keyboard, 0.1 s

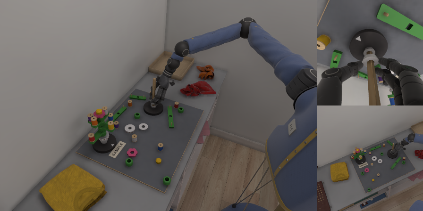R 3 896 1112, -43 86 -26, 34 -11 -93, 34, tips 0 -30 176, 15 31 178, -15 22 177. Base. Camera 987, 3 65 76, 100 -4 0

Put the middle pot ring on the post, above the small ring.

> f5 x15 thumb 0 -3 1 index 0 2 1 middle 0 2 1
